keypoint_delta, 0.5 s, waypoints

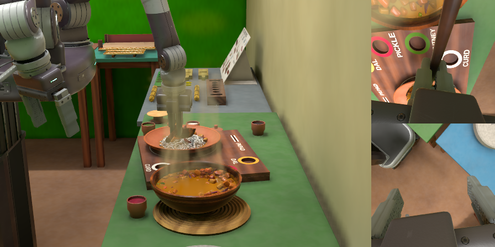R -272 330 1056, 17 96 22, 78 1 -63, 94. L -38 501 1517, 2 99 17, -99 0 15, 10. Base. Camera 685, -1 30 95, 100 2 0

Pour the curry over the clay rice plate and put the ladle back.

R500500500 L454493403521502495497502484 B500500500
